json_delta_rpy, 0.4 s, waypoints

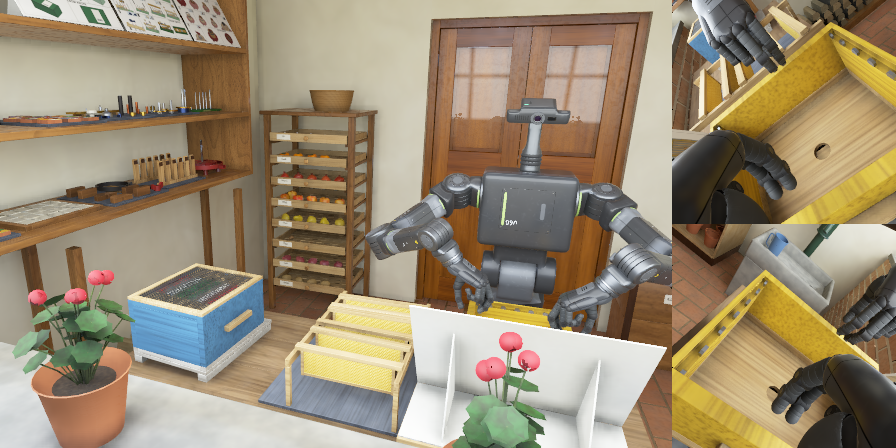R 434 -133 218, 0 0 -100, 1 100 0, 35, tips 15 22 125, 24 72 125, 6 72 125, -10 40 67, -21 39 60. L 499 108 218, 0 0 -100, 2 100 0, 35, tips 15 -22 124, 24 -72 125, 6 -72 125, -10 -40 66, -21 -39 59. Base. Camera 1683 -100 785, -91 -31 -27, -32 95 1

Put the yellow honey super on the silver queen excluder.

{"right": {"position": {"x": -0.1, "y": 2.5, "z": -43.8}, "rotation": {"roll": -0.6, "pitch": 0.4, "yaw": 0.0}, "grip": 0.36, "thumb": {"thumb_x": 0.2, "thumb_y": 0.3, "thumb_z": 0.3}, "index": {"index_x": 0.0, "index_y": -0.1, "index_z": 0.0}, "middle": {"middle_x": 0.0, "middle_y": 0.1, "middle_z": 0.0}, "ring": {"ring_x": 0.0, "ring_y": 0.0, "ring_z": 0.1}, "little": {"little_x": 0.8, "little_y": 0.0, "little_z": -0.8}}, "left": {"position": {"x": 0.0, "y": 3.4, "z": -44.0}, "rotation": {"roll": -0.1, "pitch": 0.0, "yaw": 0.0}, "thumb": {"thumb_x": 0.2, "thumb_y": 0.1, "thumb_z": 0.0}, "index": {"index_x": 0.0, "index_y": -0.2, "index_z": 0.6}, "middle": {"middle_x": 0.0, "middle_y": 0.0, "middle_z": -0.2}, "ring": {"ring_x": 0.0, "ring_y": 0.0, "ring_z": 0.2}, "little": {"little_x": -0.4, "little_y": 0.0, "little_z": -0.3}}, "base": {"forward": 0.0, "left": -0.2, "turn_left": 0.0}}
